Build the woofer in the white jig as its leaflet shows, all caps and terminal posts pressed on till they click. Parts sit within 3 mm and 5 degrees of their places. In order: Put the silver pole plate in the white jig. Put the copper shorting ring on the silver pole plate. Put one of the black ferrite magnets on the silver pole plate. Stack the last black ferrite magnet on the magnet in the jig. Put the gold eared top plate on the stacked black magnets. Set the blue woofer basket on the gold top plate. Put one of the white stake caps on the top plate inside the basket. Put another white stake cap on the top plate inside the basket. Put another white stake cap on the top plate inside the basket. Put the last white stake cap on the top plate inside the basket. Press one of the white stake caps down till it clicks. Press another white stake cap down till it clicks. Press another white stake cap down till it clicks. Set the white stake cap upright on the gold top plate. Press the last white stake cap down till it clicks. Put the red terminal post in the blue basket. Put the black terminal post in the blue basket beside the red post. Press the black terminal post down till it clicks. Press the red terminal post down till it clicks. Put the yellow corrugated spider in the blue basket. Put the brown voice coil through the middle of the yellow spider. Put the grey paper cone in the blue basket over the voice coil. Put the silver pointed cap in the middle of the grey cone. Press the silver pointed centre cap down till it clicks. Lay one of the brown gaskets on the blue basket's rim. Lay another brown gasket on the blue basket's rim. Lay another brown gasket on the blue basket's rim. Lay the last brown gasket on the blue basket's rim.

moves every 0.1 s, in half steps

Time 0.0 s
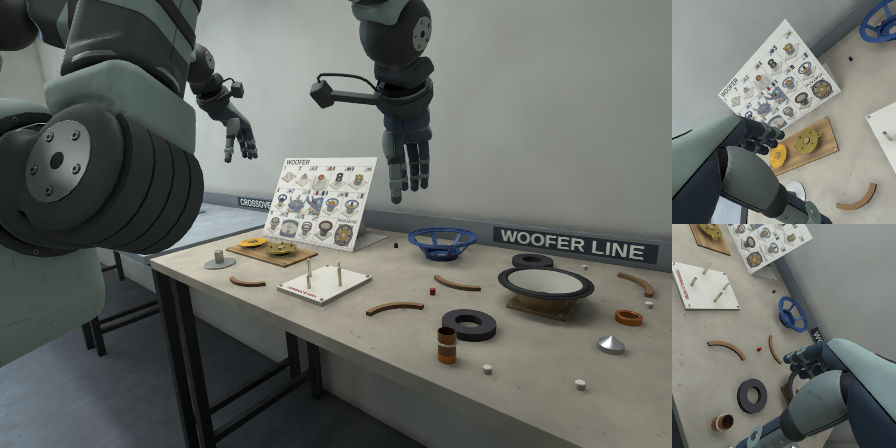C514 R520521381499600500532500595080t513490603i518589604m503590605r489590602e461442362 L448510462499600499468499405080t513510603i518411604m503411605r489410602e381452404

R496498498 L496498498
hold
Li501500500r500509501
Lm501500500r500536496
Li502500500m502500500r502554473
Lr502545457
Lr502522461
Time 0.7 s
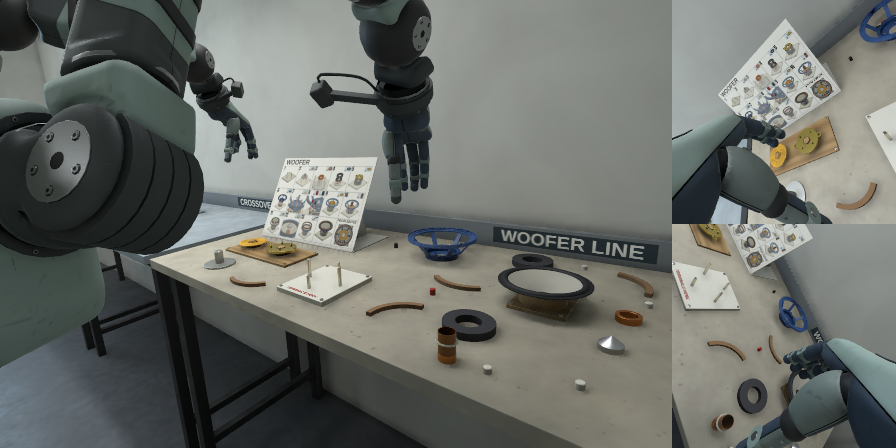C514 R519521381499600500532501595080t513490603i518589604m503590605r489590602e461442362 L448510462499600499468499405080t513510603i519411604m505411605r491463579e381452404

hold
hold
Lr500499496
B503500497
B510501490
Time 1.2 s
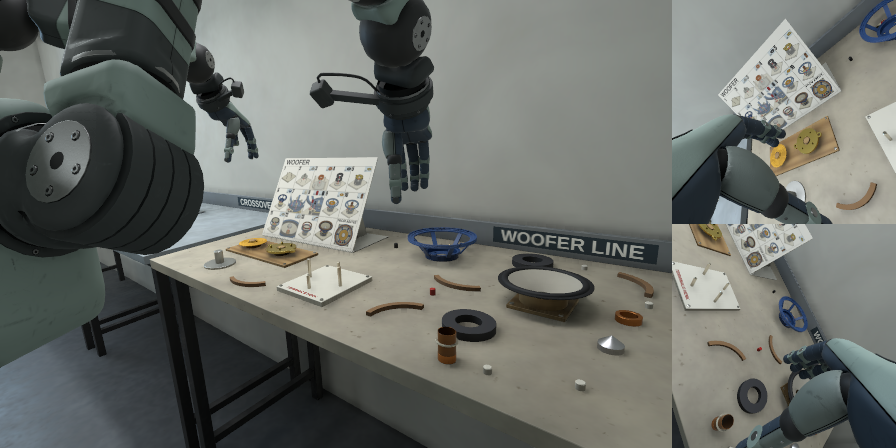C514 R520521380499600500533500595080t513490603i518589604m503590605r489590602e461442363 L448510462499600499467499405080t513511603i520411604m505411605r491466557e381452405

B519501479
B529501469
B538501460
B545501453
B550501448
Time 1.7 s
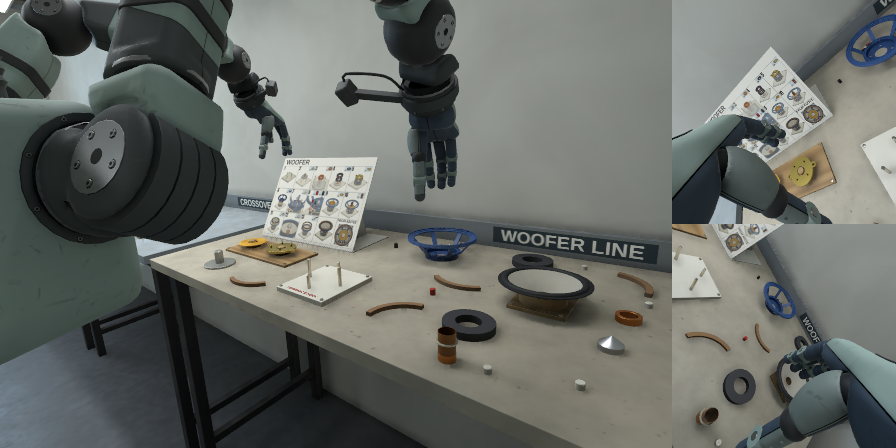C514 R530521381499600500544501590080t513490603i518589604m503590605r489590602e470442370 L469510471499600499456499410080t513511603i520411604m505411605r491466556e395452422

B553501445
B553500444
B552500444
B550500447
B545501452
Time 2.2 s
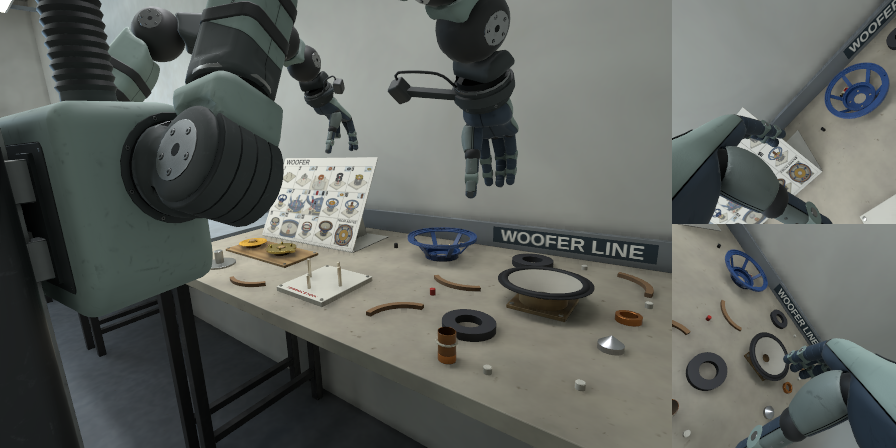C514 R548521379499600500561501579080t513490603i518589604m503590605r489590602e486441381 L506511480499600499439499421080t513511603i520411604m505411605r491466556e424451446

B539501459
B531501468
B522501477
B511501488
hold
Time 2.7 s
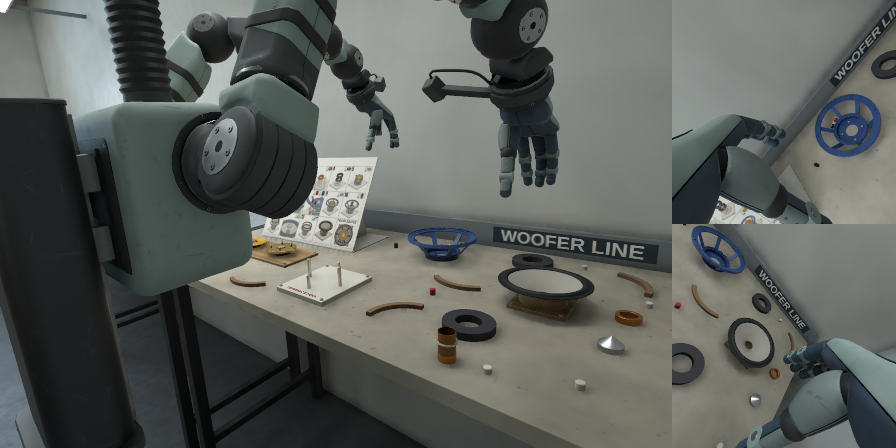C514 R557521377499600500569501572080t513490603i518589604m503590605r489590602e496441384 L527511481499600500431499428080t513511603i520411604m505411605r491466556e440451456

hold
hold
hold
hold
hold
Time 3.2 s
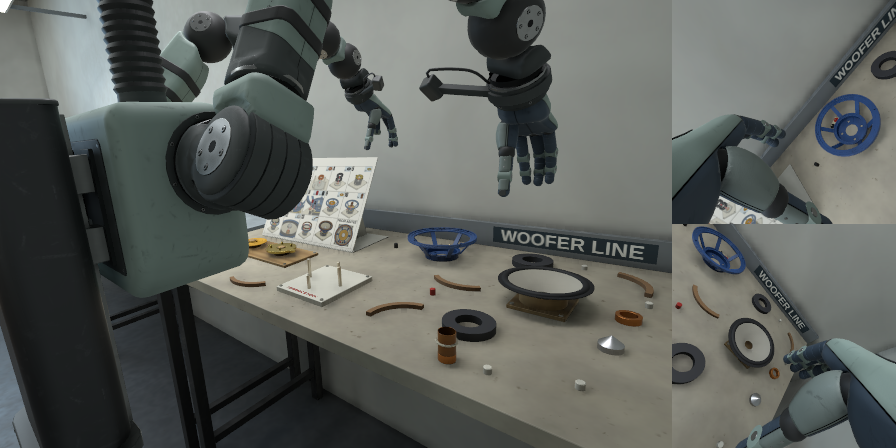C514 R557521377499600500569500573080t513490603i518589604m503590605r489590602e496442385 L526510481499600500431499427080t513511603i520411604m505411605r491466556e440452456

hold
hold
hold
hold
L474500508500506500500t500498501i500504501m500502500
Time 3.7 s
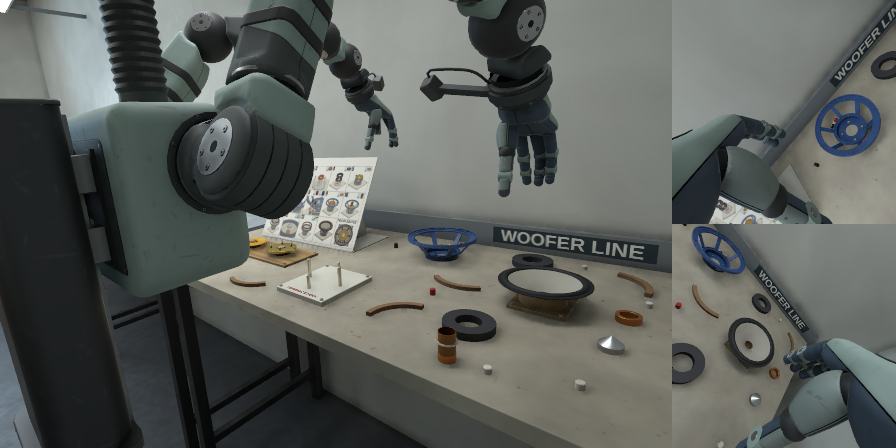C514 R557521377499600500569500573080t513490603i518589604m503590605r489590602e496441385 L526510481499600500431499428080t513511603i520411604m505411605r491466556e440451456

L448502517500514500500t500495501i500508501m500505500
L421512526500518500500t500492501i500510501m500508500
L407524528500522500500t500490501i500511500m500510500
L399536529500524500500t500489500i500511500m500511500
L399542529500526500500t500489500i500511500m500511500
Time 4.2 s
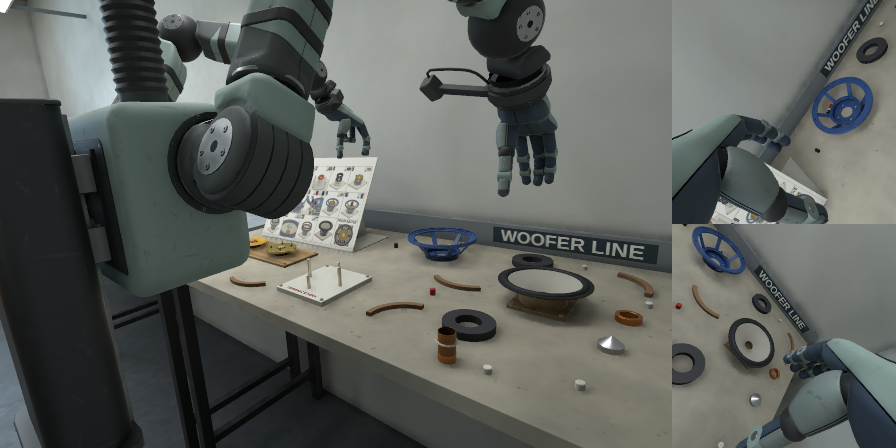C514 R556521377499600500569500573080t513490603i518589604m503590605r489590602e496441385 L506515487499600500420499440063t513499605i520426605m505422605r491466556e419448470

L401544530500526500500t500489500i500510500m500511500
L401546530500524500500t500495500i500504500m500510500
L399548529500524500500t500496500i500503500m500505500e396542554
L397550530500526500500t500496500m500504500
L399550531500526500500
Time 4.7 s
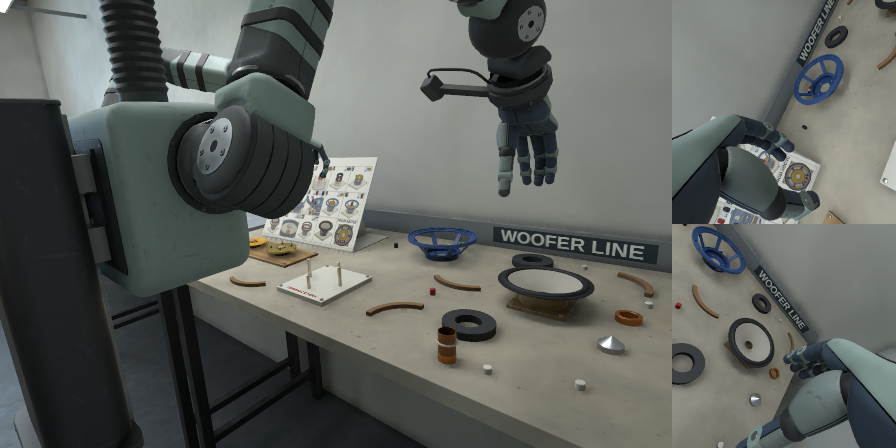C514 R557521377499600500569501573080t513490603i518589604m503590605r489590602e496441385 L481528495500600500408500460042t513489605i520435606m505434605r491466556e391457484

L401550530500524500500i500503500m500502500r500500499
L404550529500524500500t501486498i500508499m500507498r500500498
L402552528499524502500t500499500i500501500m500501500r500500499
L402552528501524503500i500498500m500498500e405608512
L405552528502526501500m500496501r500500501e412634509
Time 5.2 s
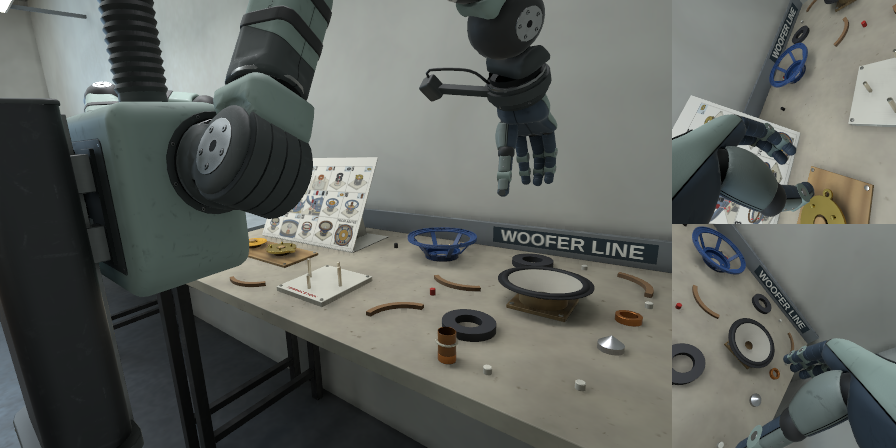C514 R556521377499600500569501573080t513490603i518589604m503590605r489590602e496442385 L455541503500600500402500482033t513483604i520438605m505437605r491466555e364478489

L404554529500526500500e426642498
L404554529500524500500e441630485
L403556527501524503500
L404556525501524503500e465586472
L408556525502524501500e472560471
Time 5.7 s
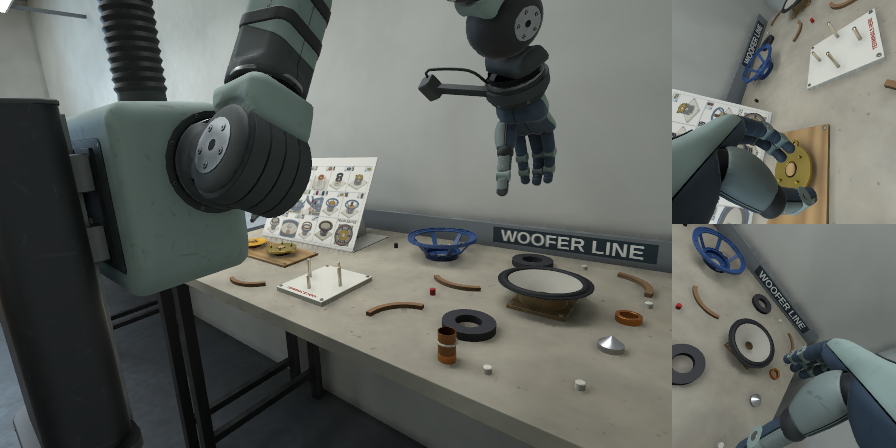C514 R556521377499600500569501573080t513490603i518589604m503590605r489590602e496441385 L430556511500600500400500504038t513486605i520436605m505435605r491466555e348511484

L412556526502522501500
L423550523502520501500
L436546518499518502500
L452538512501514503500e495496496
L467530509502508501500e495490497
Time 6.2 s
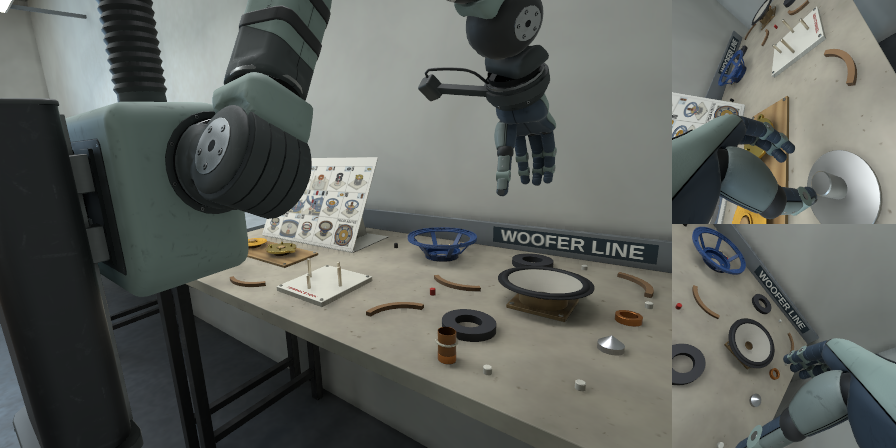C514 R556521377499600500569501573080t513490603i518589604m503590605r489590602e496442385 L411569517500600499402500521038t513486605i520436605m505435605r491466555e345517479

L483516503502504501500e498496499
Le501498503
L501498498
hold
L502500496
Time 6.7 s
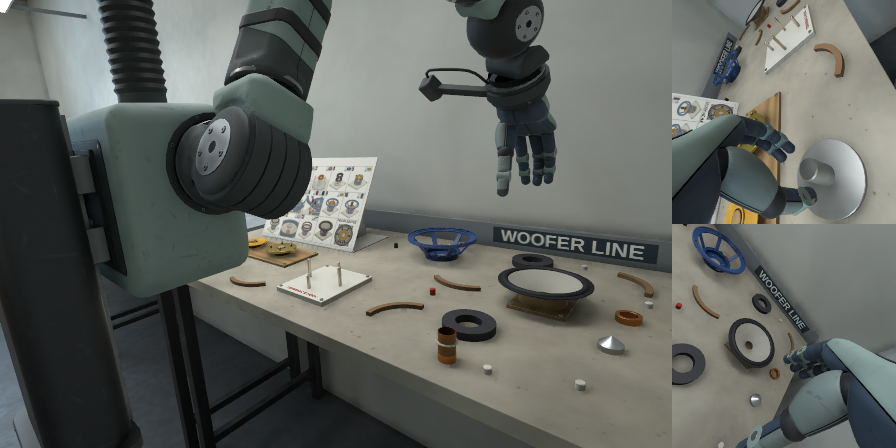C514 R556521377499600500569501573080t513490603i518589604m503590605r489590602e496442385 L409571517500600500403500522038t513486605i520436605m505435605r491466555e344517479

L505512494
L509526491
L506536492
L503540495
L500534496
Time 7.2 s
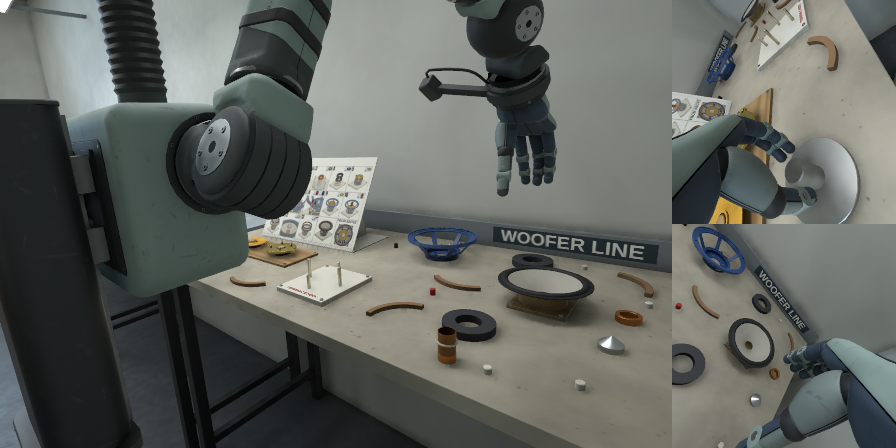C514 R556521377499600500569501573080t513490603i518589604m503590605r489590602e496442385 L410578516500600500403500522038t513486605i520436605m505435605r491466556e344517479

L499524497
L499512497
hold
hold
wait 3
L500496496
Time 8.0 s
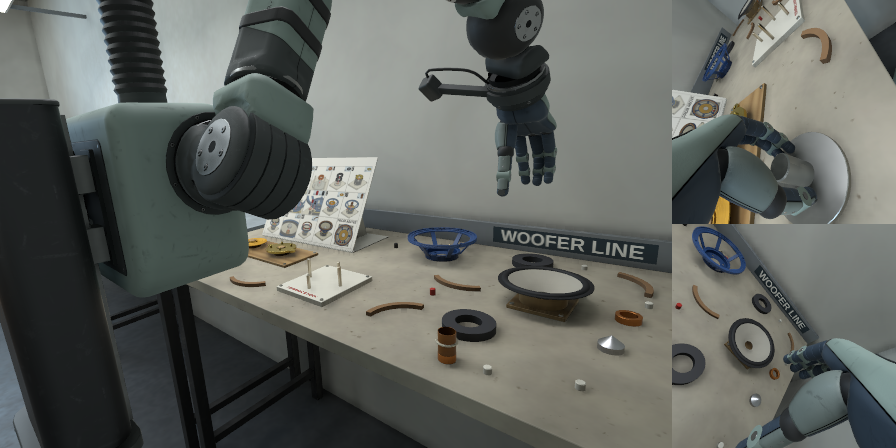C514 R556521377499600500569501573080t513490603i518589604m503590605r489590602e496442385 L410582516500600500403500522038t513486605i520436605m505435605r491466556e344517479

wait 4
Lt500497500i500502500m500502500
Lt500493500i500505500m500505500
Li500505500
Lt500495500i500505500m500505500
Lt500495500i500505500m500505500
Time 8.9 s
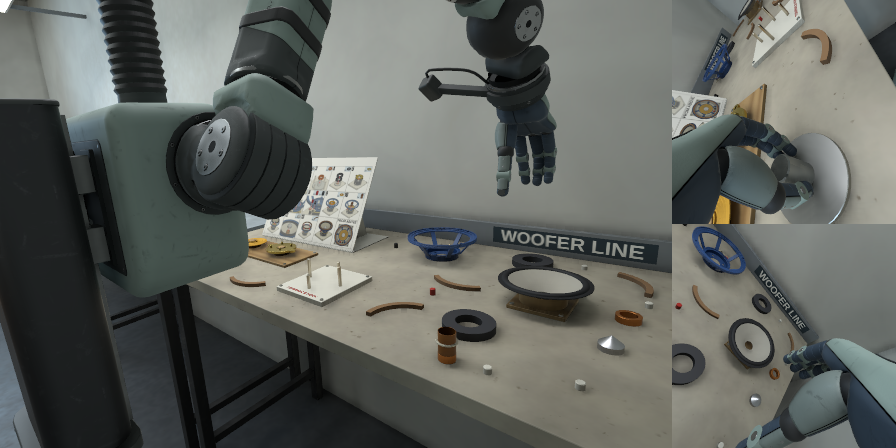C514 R556521377499600500569501573080t513490603i518589604m503590605r489590602e496442385 L410582516500600500403500522027t513480605i520441605m505440605r491466556e344517479

Lt500495500i500505500m500505500
Lt500501500i500505500m500505500
L501498498i500505500m500505500
Li500501500m500505500
Lt500493499i500502499m500502499
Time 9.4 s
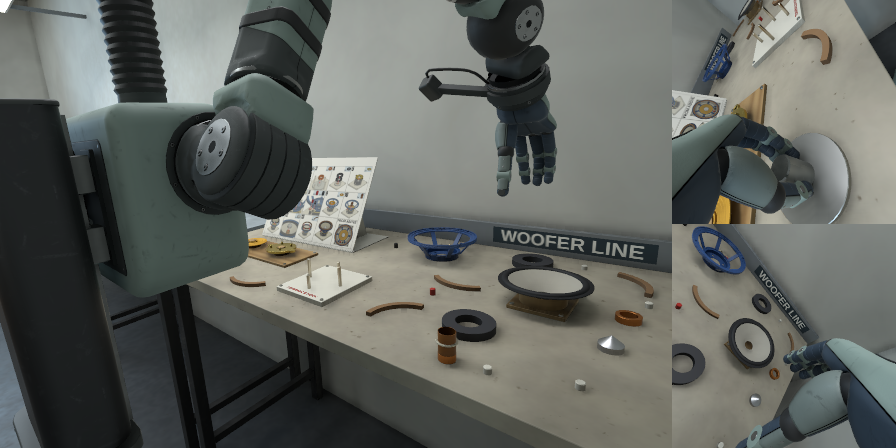C514 R556521377499600500569501573080t513490603i518589604m503590605r489590602e496442385 L410582516500600500403500522021t513481605i520447606m505447606r491466556e344517479

Lt501486497i499505498m500503498r500500498
Lt501482495i499507498m500505497
Lm500506497r500500497
L501488498i499508498m500507497
L503478495m499508497r500500498
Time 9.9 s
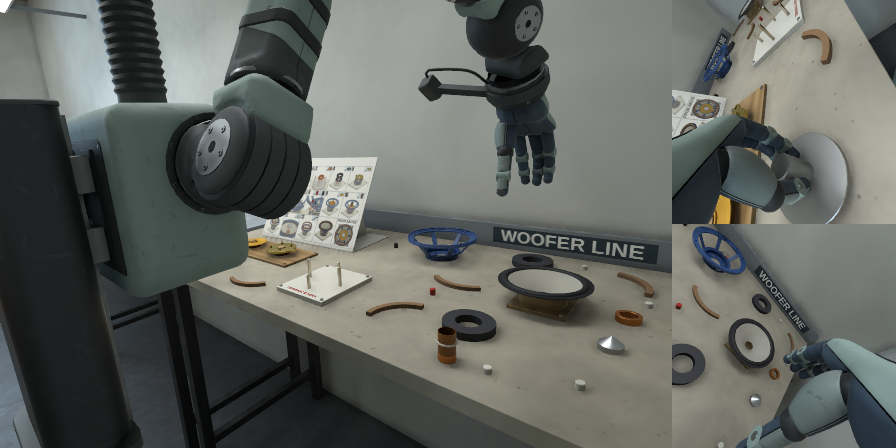C514 R556521377499600500569501573080t513490603i518589604m503590605r489590602e496442385 L410581516500600500403500522017t513477604i520447605m506447605r491466552e344517479

L514466489502502501500t501484496i499509497r500500498
L527460480502504501500t501483495i498509497r500500498
L547456467500506500500r500500498
L562460454500506500500r500499498
L577464446500508500500
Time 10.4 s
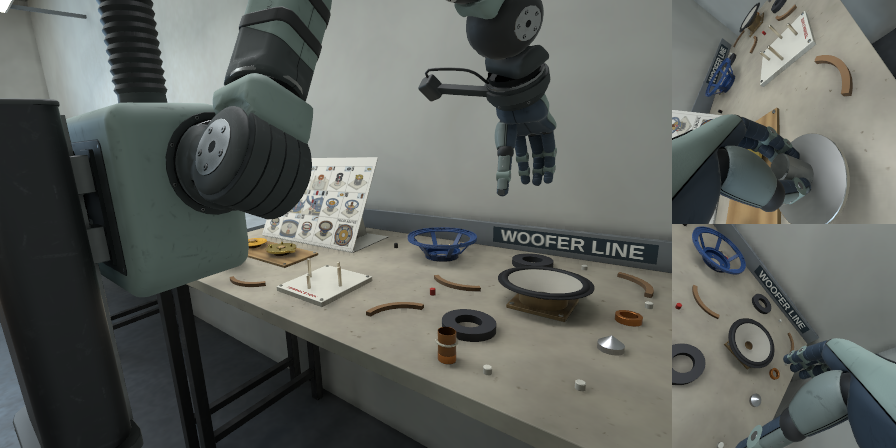C514 R556521377499600500569501573080t513490603i518589604m503590605r489590602e496442385 L421572509499600500404499526017t513477605i520447605m504447605r491465549e346515481

L585466439501508498500r500499498
L590466437501508498500
L590468437501508498500
L591472435500508500500i499509497r500499499
L591474435498510499500
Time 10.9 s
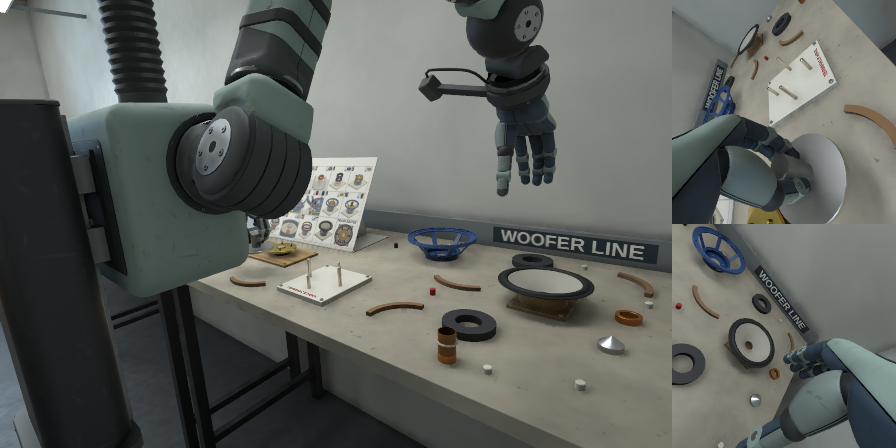C514 R556521377499600500569501573080t513490603i518589604m503590605r489590602e496442385 L445565493499600500406499534017t513477605i520447605m504447605r491464548e356501490

L594476434498510499500
L594478434501508498500
L594480434501508498500
L592484433501510498500
L591486435499510497500
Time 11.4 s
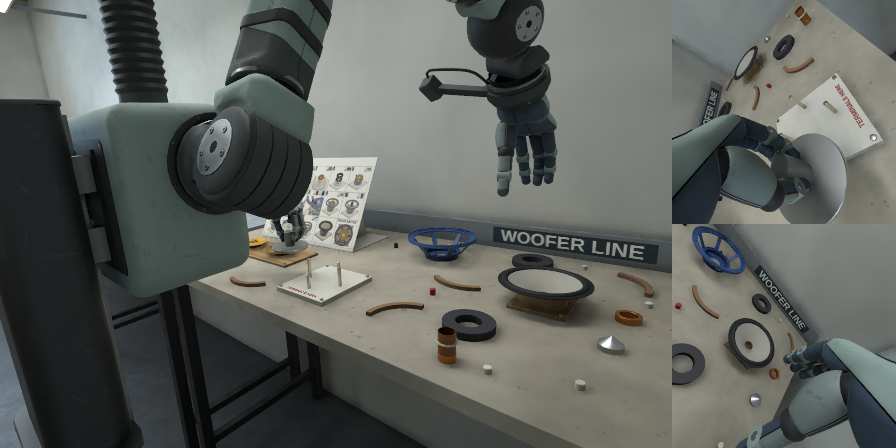C514 R557521377499600500569501573080t513490603i518589604m503590605r489590602e496442385 L469561476499600500409499542017t513477605i520447605m504447605r491464547e382485499

L588490438499508497500
L579496447501506498500e598490503
L565502453500506500500e587502499
L545512466e565506498
L528516478501504498500
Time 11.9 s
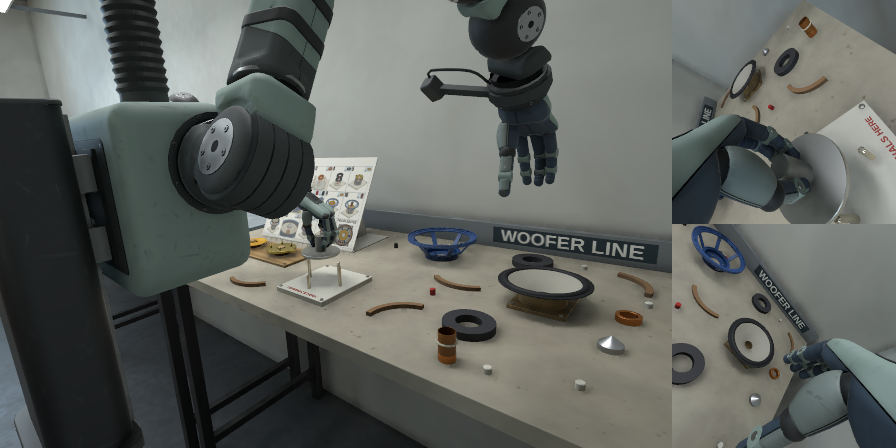C514 R557521377499600500569501573080t513490603i518589604m503590605r489590602e496441385 L486563464499600500411499547017t512477605i520447605m504447605r491464547e406482499

L514512489
hold
hold
hold
hold
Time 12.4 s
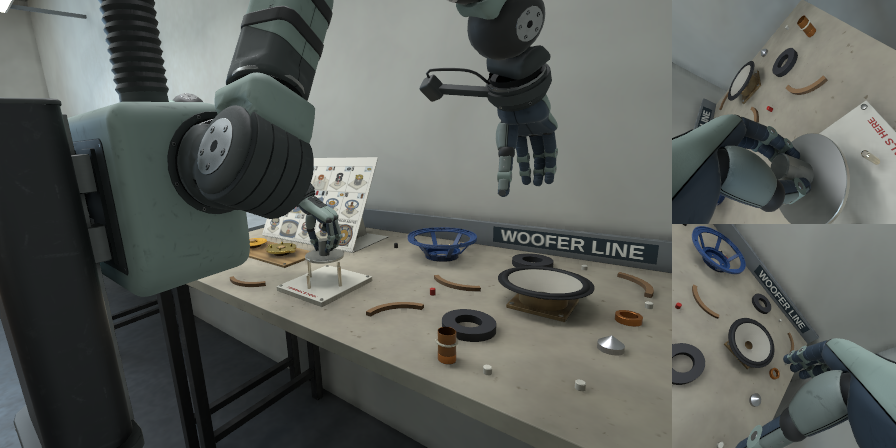C514 R557521377499600500569501573080t513490603i518589604m503590605r489590602e496441385 L488565464500600500412500548017t512477605i520447605m504447605r491464547e409483499

hold
L496496500
hold
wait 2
L496502494498500499500
L494506490496500498500
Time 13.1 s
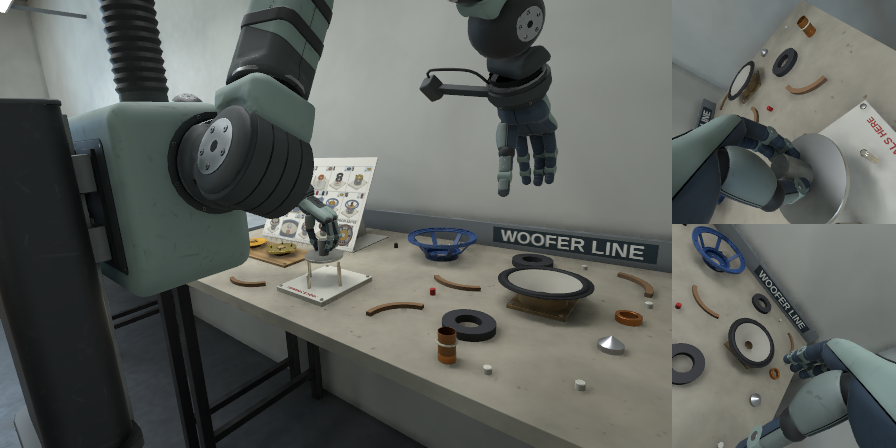C514 R557521377499600500569501573080t513490603i518589604m503590605r489590602e496441385 L487565464500600500412500548017t512477605i520447605m504447605r491464547e409483499

L493508492496500498500
L495504496
L497502496498502499500
hold
L498496499500500500500
